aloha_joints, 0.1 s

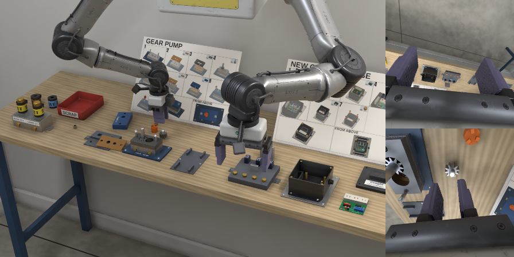R joints 11 45 -123 110 -14 -66 -152, -68 -233 95, 0 0 -100, -100 -1 0, 26. L joints 53 34 -48 85 57 -103 36, 585 258 414, 0 0 -100, 0 -100 0, 94. Torso joints 751. Base. Camera 1737 584 1206, -80 -31 -51, -34 94 -4
[0.918, 0.593, -0.844, 1.486, 1.000, -1.803, 0.626, 1.00, 0.188, 0.786, -2.140, 1.922, -0.243, -1.152, -2.655, 0.28, 0.751, 0.000, 0.000, 0.000]

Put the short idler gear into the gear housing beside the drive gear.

[0.918, 0.593, -0.844, 1.486, 1.000, -1.803, 0.626, 1.00, 0.167, 0.735, -2.132, 1.804, -0.241, -1.088, -2.631, 0.28, 0.751, 0.000, 0.000, 0.000]
